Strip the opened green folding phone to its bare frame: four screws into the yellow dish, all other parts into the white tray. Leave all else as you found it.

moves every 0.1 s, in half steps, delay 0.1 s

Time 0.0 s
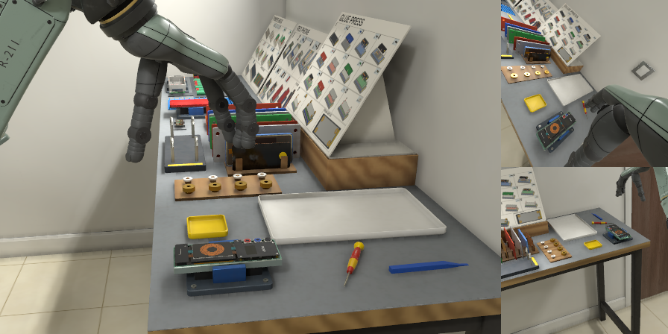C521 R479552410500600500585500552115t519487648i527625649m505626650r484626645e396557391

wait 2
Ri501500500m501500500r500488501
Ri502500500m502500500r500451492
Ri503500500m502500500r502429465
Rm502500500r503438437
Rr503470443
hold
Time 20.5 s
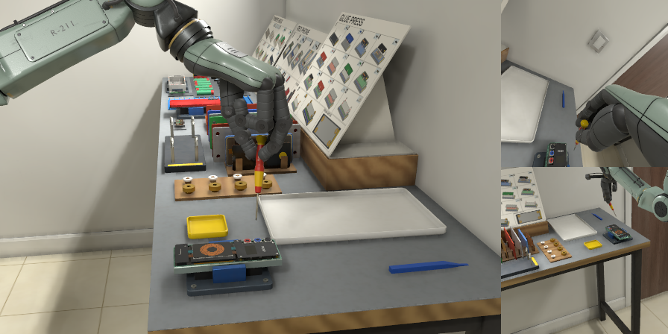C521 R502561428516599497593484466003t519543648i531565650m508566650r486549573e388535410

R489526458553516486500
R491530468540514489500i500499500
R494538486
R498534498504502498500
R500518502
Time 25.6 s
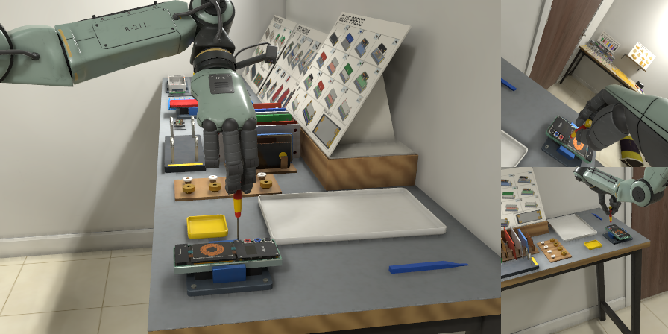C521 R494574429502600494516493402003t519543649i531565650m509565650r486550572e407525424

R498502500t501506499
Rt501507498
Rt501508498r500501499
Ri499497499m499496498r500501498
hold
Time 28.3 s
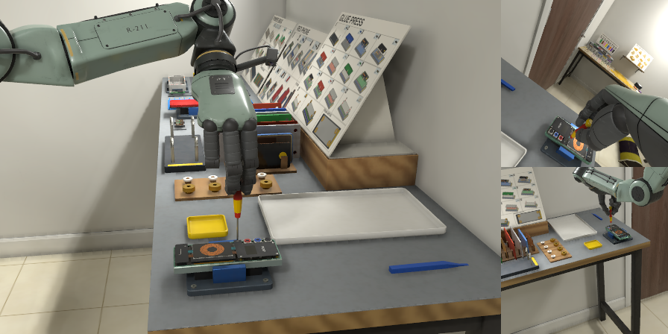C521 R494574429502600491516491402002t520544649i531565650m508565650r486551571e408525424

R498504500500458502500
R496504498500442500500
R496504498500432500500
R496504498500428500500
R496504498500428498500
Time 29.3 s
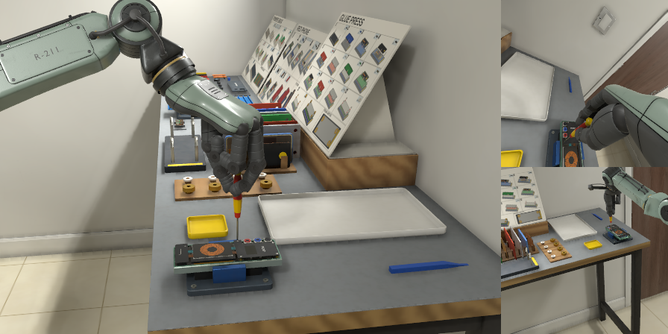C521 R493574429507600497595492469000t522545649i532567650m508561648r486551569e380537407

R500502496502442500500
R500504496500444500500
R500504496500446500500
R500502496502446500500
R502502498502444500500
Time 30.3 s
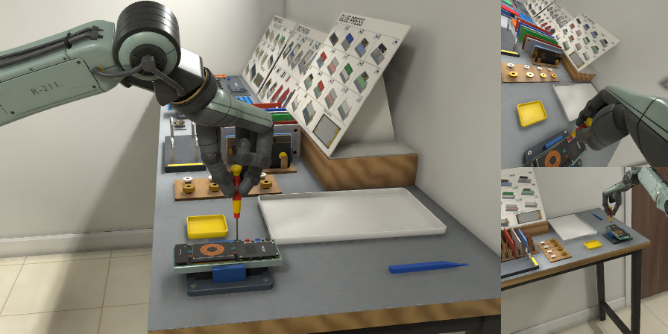C521 R494574428506600506570491571001t521545648i531567650m508562649r486551569e388535400

R504502498502428502500
R504502496500428502500t501506498
R504502498500428502500
R504502500500428502500
R504502500500428500500
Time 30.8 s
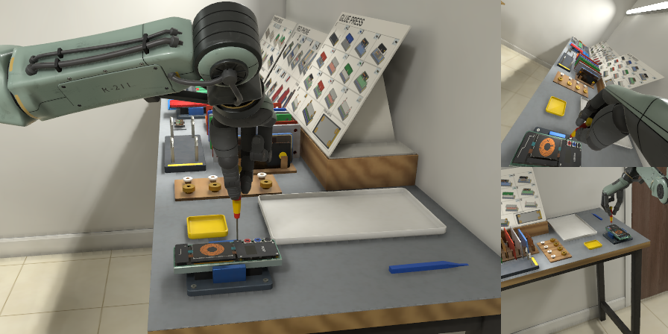C521 R494574428501600509510491599001t521545648i531567650m508562649r486551569e410526397

R504502500500428500500
R502502502500430502500
R502502502500438502500
R502502502498448502500
R500500500498470500500
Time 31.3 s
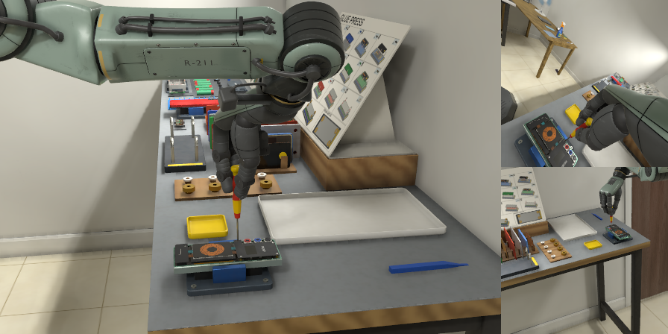C521 R495575428496600508448491585000t521545648i531567650m508562649r486551569e432510400

R500500500500490500500m500501500
R500494500500502500500
R500488500498512500500
R500490498498532500500t501504499m500501501
R498494498500552500500r500500501
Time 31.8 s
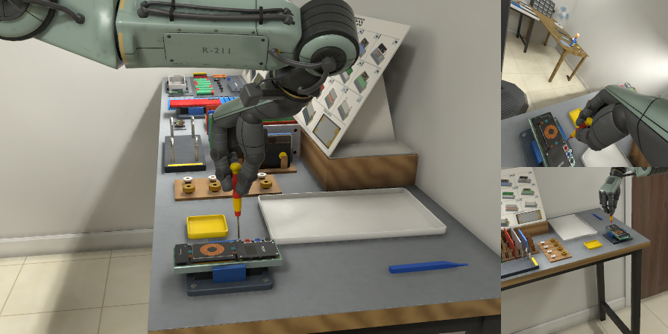C521 R495573428495600507440491579001t521545648i531567650m508563649r486551569e435507401

R496494500502562500500t501505499m500500501r500500502
R496494500502570500500r500500501
R496496500500574500500t501506498
R496496500500576500500r500500499
R496496500500582498500i499494498
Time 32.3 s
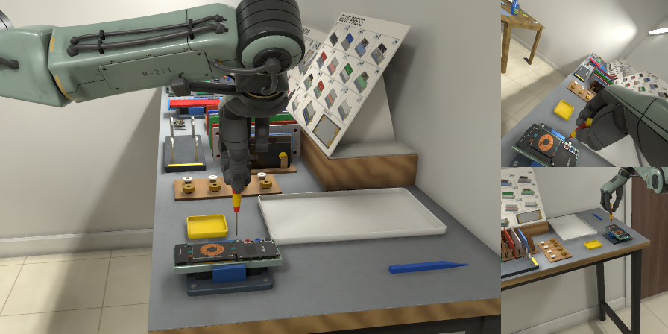C521 R494572428499600508495492600001t521545649i531567650m508563649r486551571e416523397

R496498502500584498500
R496500502500580498500
R496500502500574498500
R498500502500570498500
R498500504500566498500
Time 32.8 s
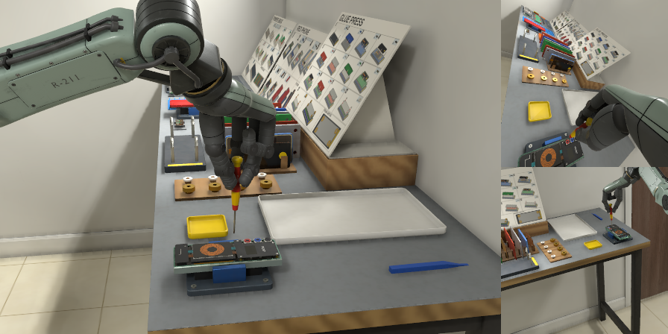C521 R494571428505600507565492576001t521545648i531567650m508563650r486551570e391534399

R498500504500562498500
R500500502498558498500
R500500502498556498500
R500500504498556498500t502506499i498493498m500499500
R500502504498556500500
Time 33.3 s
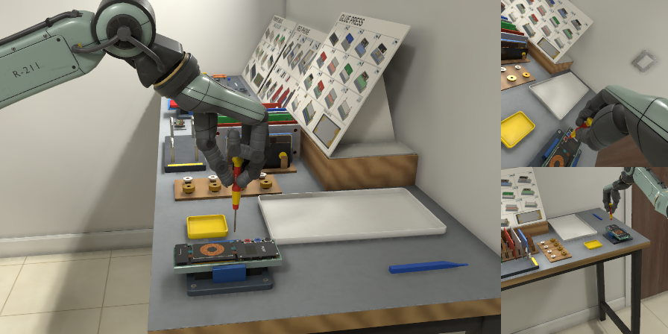C521 R493571428508600503596491527001t521545648i531567650m508563650r486551570e378537402

R500500504500556500500
R500500502500558500500
R502500502498560500500
R502500504498562500500
R502500504498564500500
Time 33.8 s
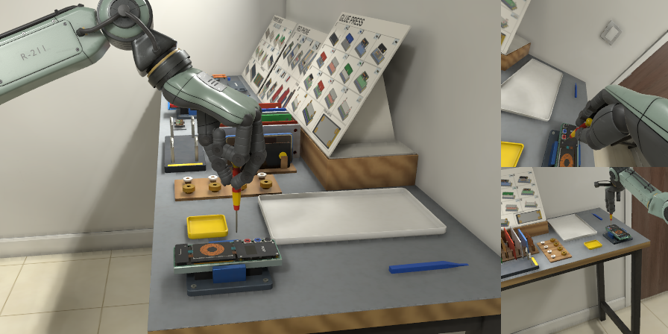C521 R493571428508600499596492473001t521545649i531566651m507562650r486551570e379537406

R502500504498568500500
R504500504498574502500
R504500504498580502500
R504500504498582502500
R504500502500584502500
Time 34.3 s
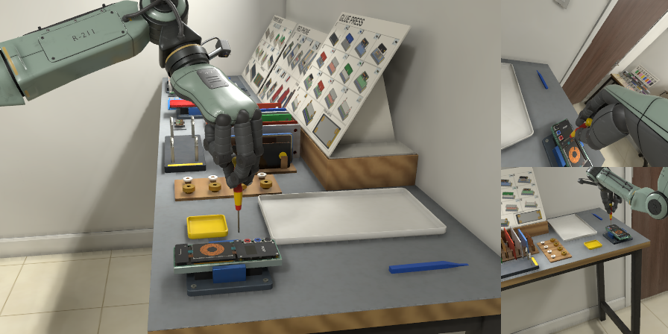C521 R494571429506600494557491418001t521545649i531566651m507562650r486551570e394532417

R502498502500568504500
R502500502500544504500
R500502502500522502500
hold
R498500500500500502500t501505498i499495498m501501500
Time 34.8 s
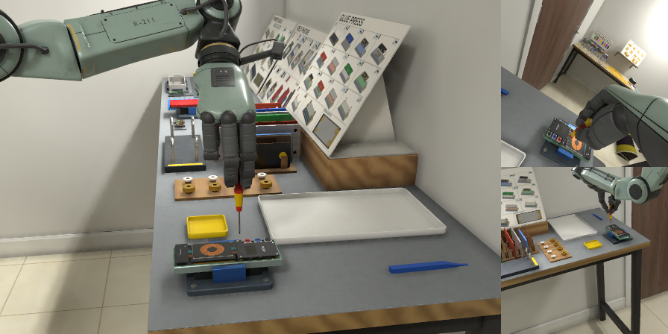C521 R494572429502600491508491401001t521545649i531566651m507562650r486551570e410523425

Rr500500501
Rt501504499
Rr500500502
hold
R500502502496500502500
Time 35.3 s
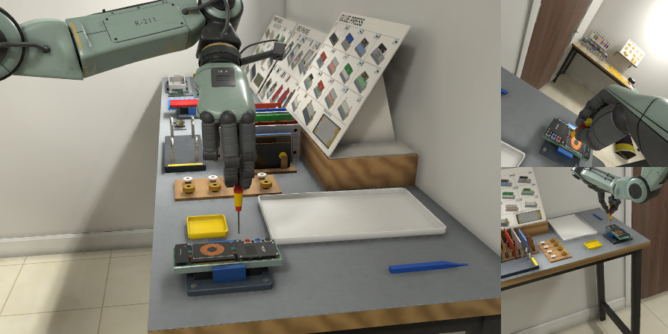C521 R494572429501600491508491401001t521544649i531566650m508563650r486551571e410523425

R500506504490500504500
R502508504492500504500
R502510502
R500510500
R498508500
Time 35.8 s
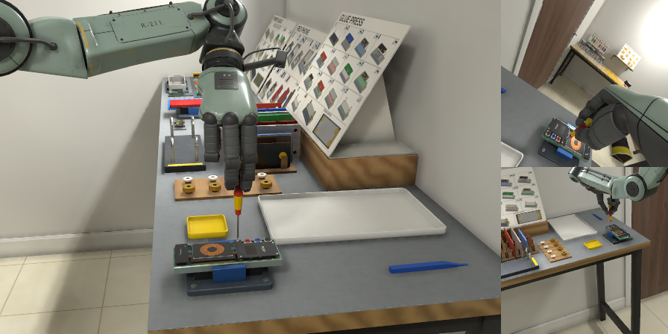C521 R494573430499599486508487401001t521544649i531566650m508563650r486551572e412521427

R498506500
hold
hold
R500492500
R500484500
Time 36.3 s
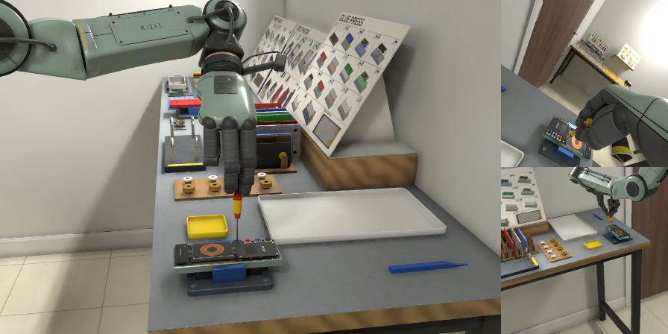C521 R494575430499599487508487401001t521544649i531566650m508563649r486551572e412521427

R500484500
R500490500
hold
hold
hold
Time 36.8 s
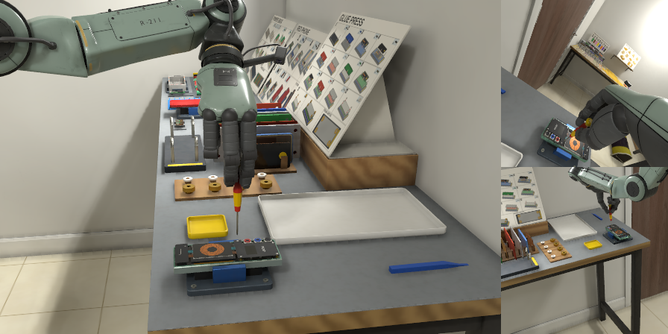C521 R494572430499599487508487401001t521544649i531566650m508563649r486551572e412521427

R500502498502500498500
R498506496506500498500
R498510496
R500510498
R500510500
R500508502
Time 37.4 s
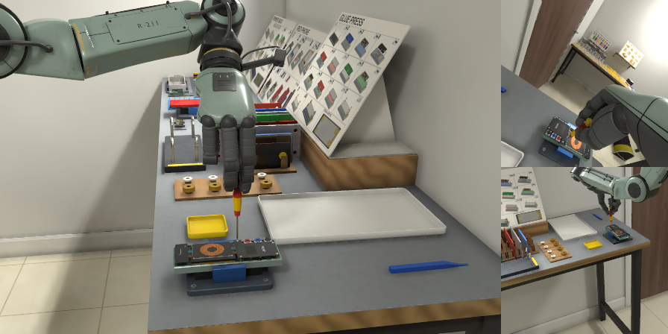C521 R494574429499599489508489401001t521544649i531566650m508563649r486551572e411522426

R500504502
hold
Rt501506498
Ri498494498m500499500r500500499
Rt502507498r500500498
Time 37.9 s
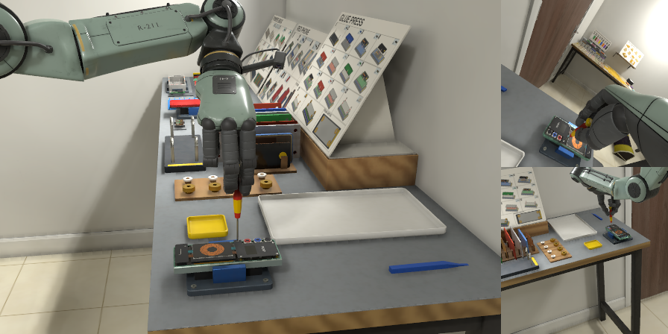C521 R494574430500599489508489401001t521544649i531566650m508563649r486551572e411522426

hold
hold
hold
R500494500
R500486500
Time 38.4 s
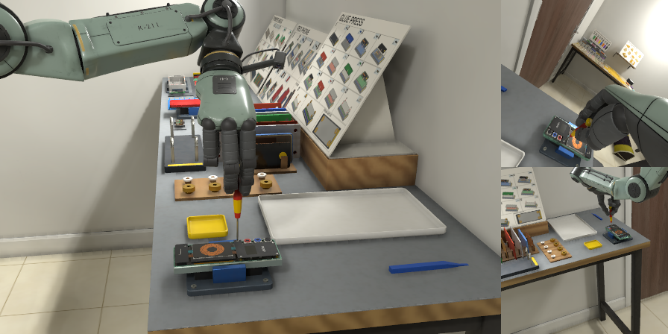C521 R494574430500599489508489401001t522545649i531566650m508562649r486551570e411522426

R500486500t500504499i499495498m500501500
R500490500r500500501
hold
Rr500500502
hold
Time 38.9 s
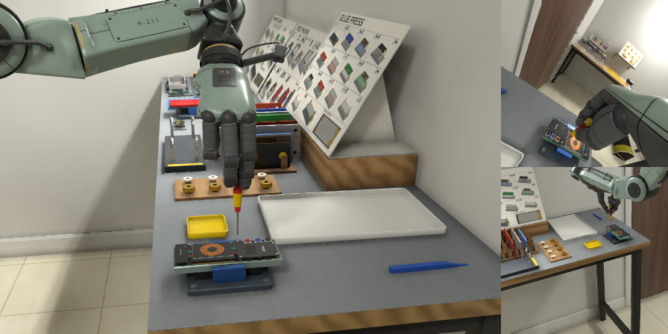C521 R494572430500599489508489401001t521544649i531566650m508563649r486551570e411522426

hold
R500506502
R500514502
R500514500
R500510500
R500506500
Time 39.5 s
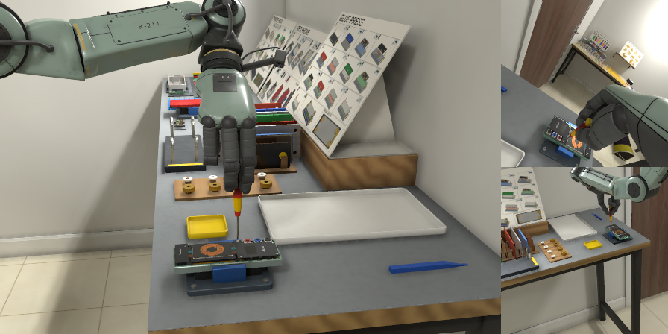C521 R494574430499599489508489401001t521544649i531566650m508563649r486551572e411522426

hold
Rt501505499
Rt502506498i498494498m500499500r500500499
Rt502507498
Rr500500498
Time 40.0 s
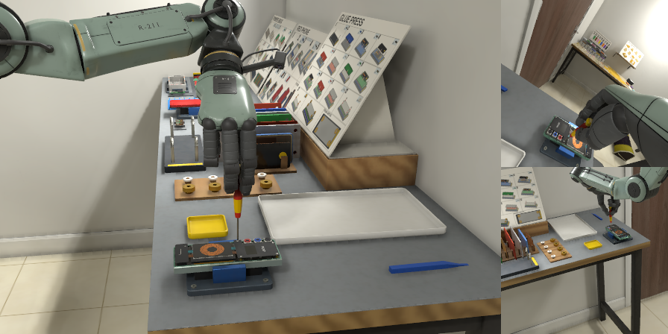C521 R494574430500599489508489401001t521545649i531567650m508563649r486551571e411522426

hold
R498502498500496500500
R498502498500476500500
R496502500500452500500
R494504498502432500500
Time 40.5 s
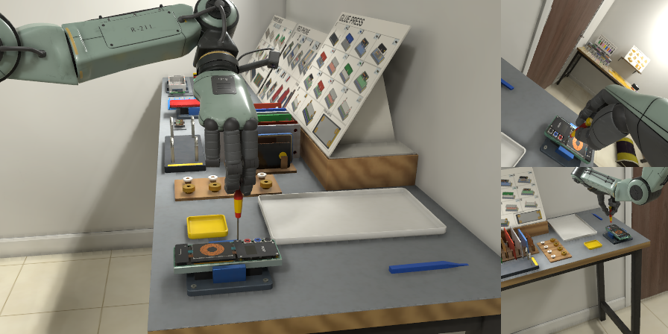C521 R494574430501599489520489403001t522545649i531567650m508562649r486551570e409524425

R492504496502420500500
R492504494500418498500
R496504494500422498500
R496504496500424498500
R496504496500430498500
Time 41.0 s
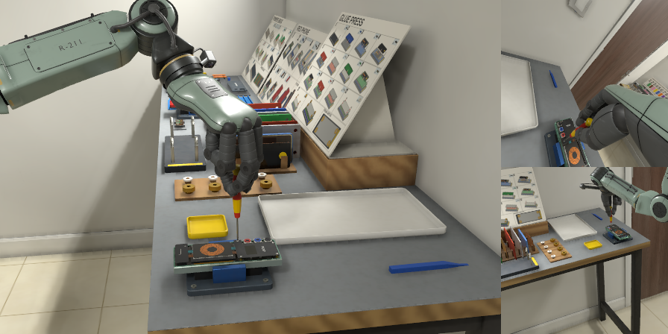C521 R493574429507599493580490441001t522545649i531567650m508562649r486551570e387535413

R496504496500438500500
R498504496502442500500
R500504494502444498500
R500504494502444498500
R498504496500446500500
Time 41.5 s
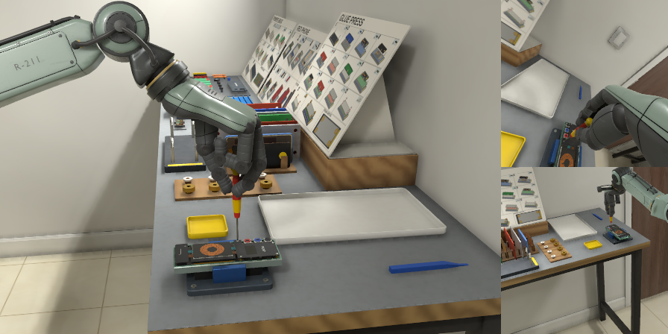C521 R493574428510599498599490494001t522545649i531567650m508562649r486551570e376538405

R500504496500446500500
R502504496502446500500
R502504496502444500500
R502504496500442500500
R502506496500442500500
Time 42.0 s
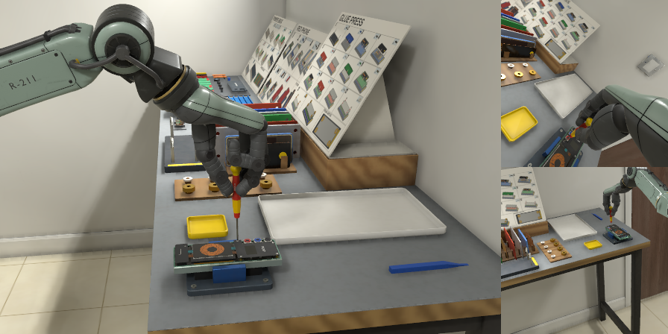C521 R493574428510599504589489545001t522545649i531567650m508562649r486551570e378537402

R502504496500442502500
R502504496500436502500
R504506496502428502500
R504506496502424502500
R506504498500422502500
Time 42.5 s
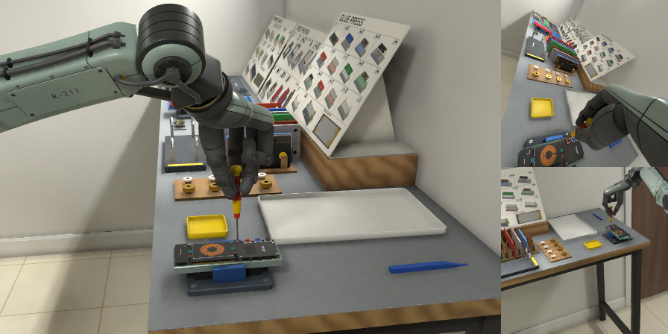C521 R494574427506599509547489588000t522545649i531567650m508562649r486551570e393534399

R506504498500422502500
R504504500500422502500
R504504500500428502500
R504504500500434502500
R502504502500436502500
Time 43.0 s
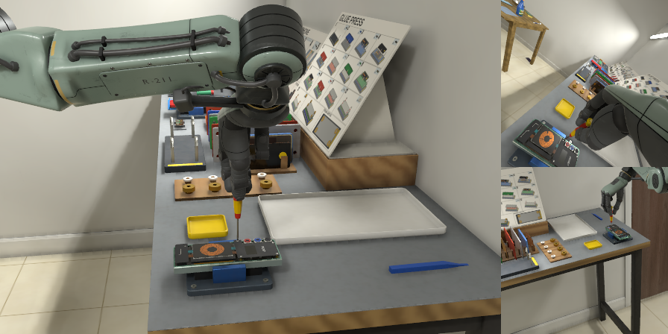C521 R495575427499599511478490597000t522545649i531567650m508562649r486551570e419521397

R502504502500438502500
R502504502498444500500
R502504504498462500500
hold
R498498500
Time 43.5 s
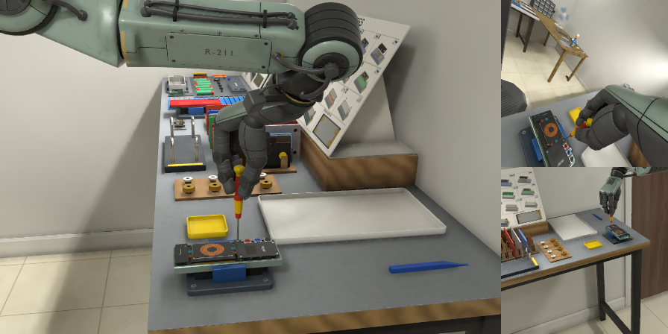C521 R496574428494599509437490577000t522545649i531567650m508562649r486551570e437505401

R498492498500506500500
R498490498500524500500t501506498m500501500
R498492498500544500500t500504499i499495498
R494496498500556500500t500505498i499494498r500500501
R494496498500562500500
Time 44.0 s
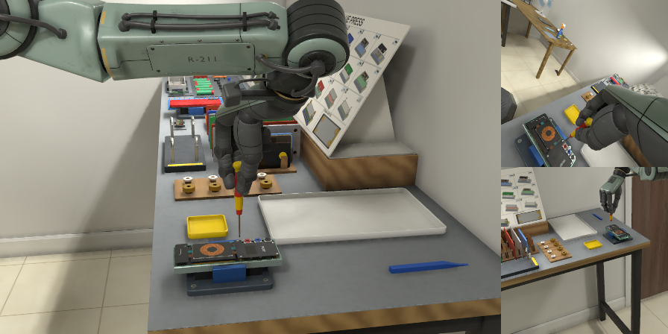C521 R495573427496600509457490590001t521545649i531567650m508563649r486551570e431511399

R494496500502566500500t501506498m500499500
R496496500502568500500i498494498r500500499
R496496500500572500500
R494498500500580498500
R494498502500582498500
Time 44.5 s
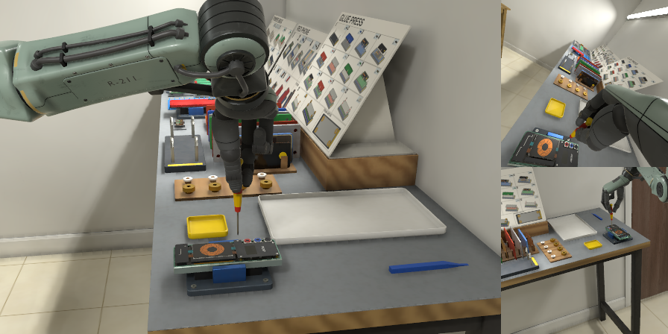C521 R494571427502600510521490597001t521545648i531567650m508562649r486551570e409527397

R494498502500578498500
R496500502500574498500
R496502504500570498500
R498500504500564498500
R498500502498558498500
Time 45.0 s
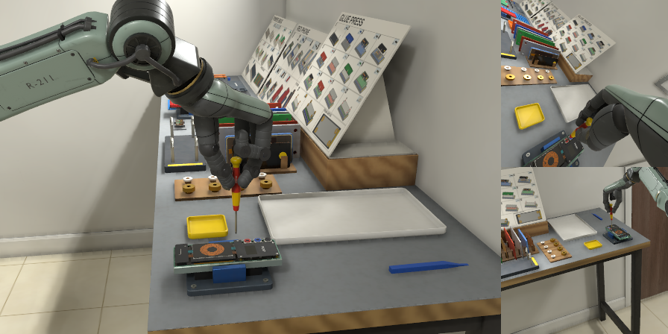C521 R493571428508599506580490560001t521545648i531567650m508562649r486550570e385536400

R498502502498556500500
R498502504498556500500
R500502504498556498500
R500500504498556498500
R500500504498556500500
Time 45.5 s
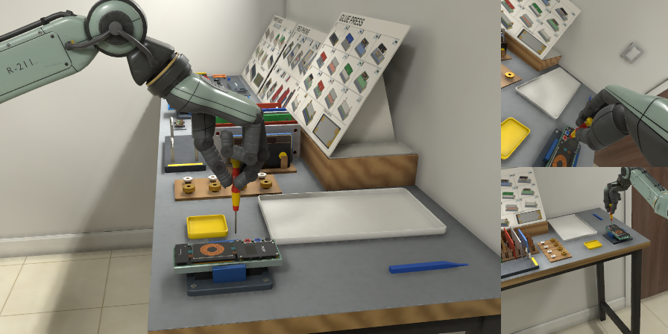C521 R493571428510599501599490510001t521545648i531567650m508562649r486550570e376538403

R500500504498558500500
R502500504498560500500
R502500506498560500500
R502500506498562500500
R502502504498568502500
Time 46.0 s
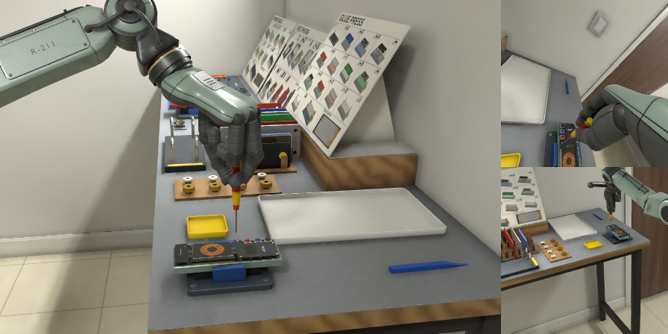C521 R493571429509599495589490455001t521545648i531567650m508562649r486550570e380537408

R504500504498576502500
R506500504498580502500
R506500504498584502500
R504500504500576502500
R502500502500554502500
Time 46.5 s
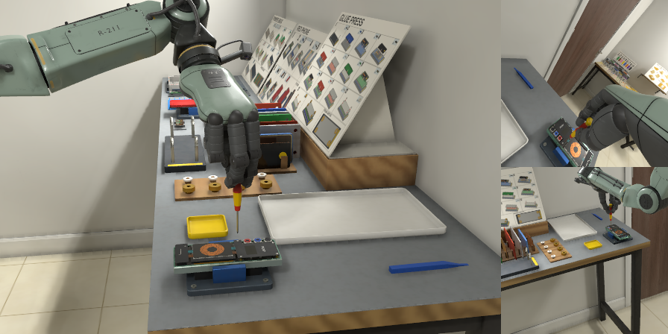C521 R494572430504599490535489407001t521545648i531567650m508562649r486550570e399530420

R500500500498530504500
R500500500498512504500
Rt501505499
Rt501504499i499495498m500501500
Rr500500501
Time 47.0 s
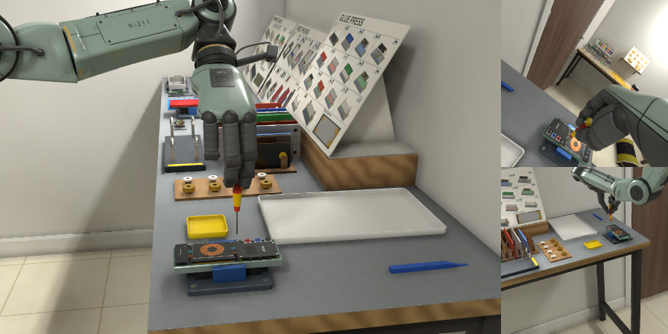C521 R494572430501599489516489402001t521544648i531567650m508562649r486550570e408524425

Rr500500502
hold
R500500500
R500504500498500500500
R500508502
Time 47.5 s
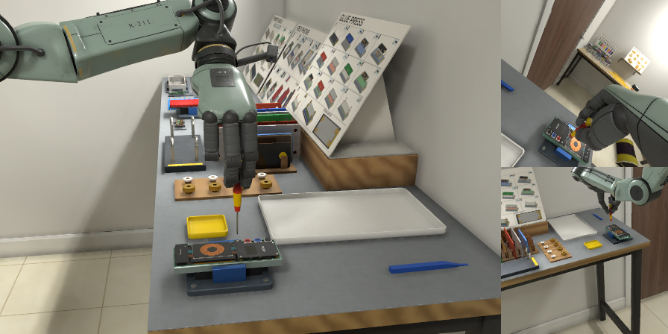C521 R494572430501599489516489402001t521545648i531567650m508563649r486550571e408524425

R500510502
R500510500
R500510498
R500506498
R500504500
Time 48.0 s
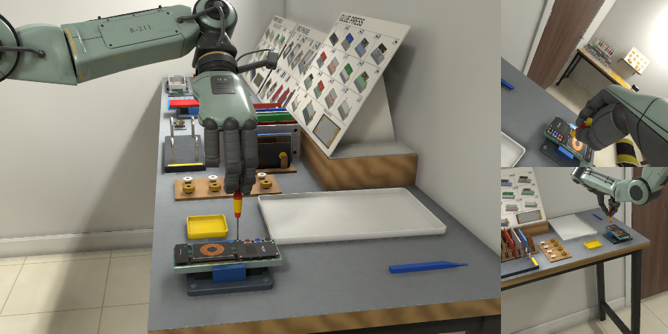C521 R494574430501599488516488402001t521545648i531567650m508563649r486551571e408524425

hold
Rt501505499
Ri499494499m500499500
Rt502506498i498494498r500500499
R498502500
R498502500500492500500r500500498
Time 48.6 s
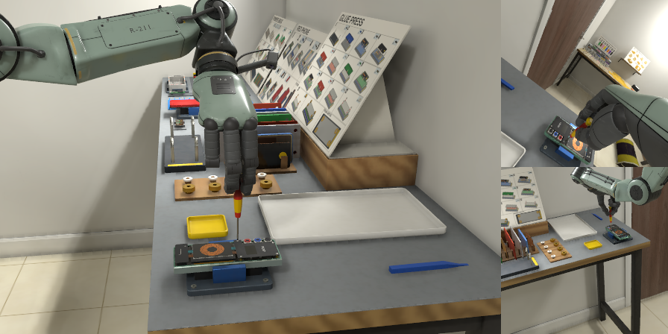C521 R494574430501599488516488402001t521545648i531566650m508562649r486551571e408524426

R498502500500472500500
R496502498500450500500
R494502496500432500500
R492504496500420500500
R494504496500420498500
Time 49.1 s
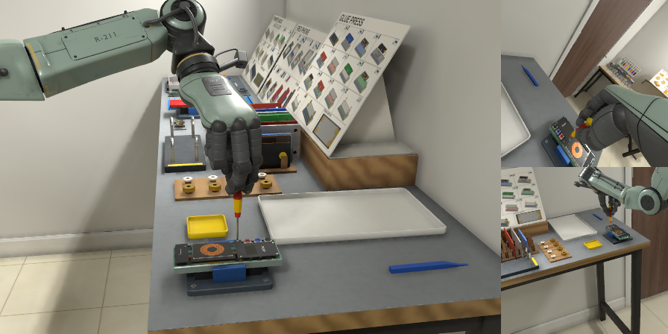C521 R494575430505599490555489417001t521545648i531567650m508562649r486550569e397530420

R496504496500424498500
R496504496500426498500
R496504494500432500500
R496504494502440500500
R498504496502444498500
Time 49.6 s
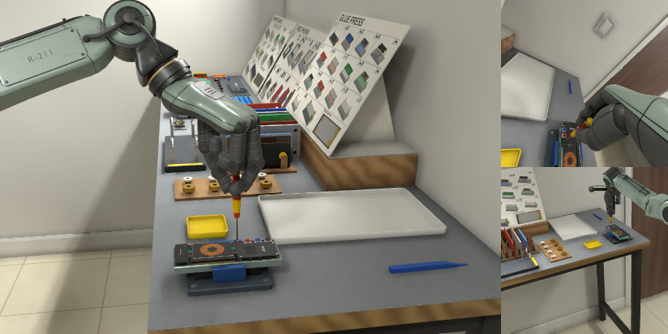C521 R493574429510599495595489471000t522545648i531567650m508562649r486550569e379537407

R500504496502446498500
R500504496500446500500
R500504496500446500500
R500504496502446500500
R500504496502448500500
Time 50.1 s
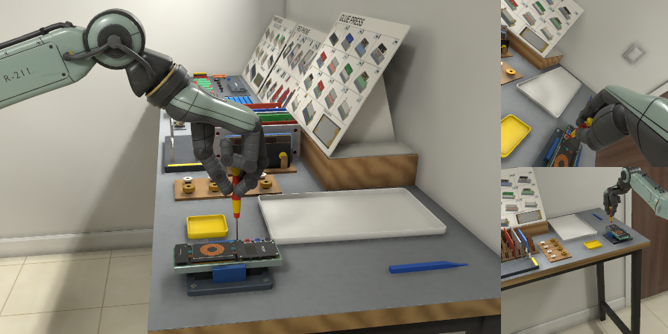C521 R493574428512599501597488522000t522545648i531567650m508562649r486550569e375538403

R500504496500446500500
R502504496500442500500
R504504496502442502500
R504502496502440502500
R504504496500432500500
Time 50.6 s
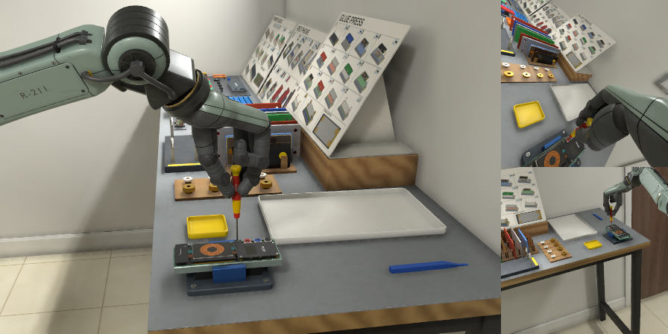C521 R493574427510599507572488568000t522545648i531567650m508562649r486550569e383536400

R504504496500426500500
R504502498500424502500
R506502498500422502500
R506504498500422502500
R506502500500426502500
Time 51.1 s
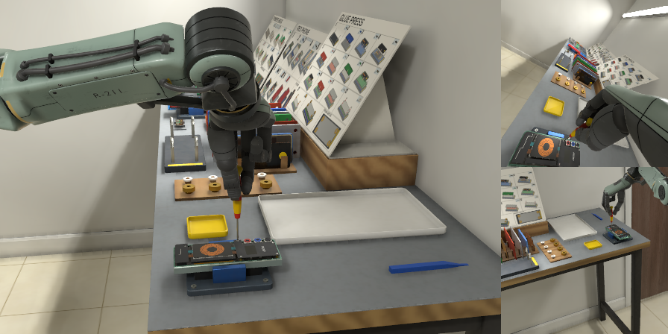C521 R494575427504599512511488599000t522545648i531567650m508562649r486550569e406529397

R504502502500432502500
R504502502500434502500
R504502502500438502500
R504502504498444502500
R502502504498452500500
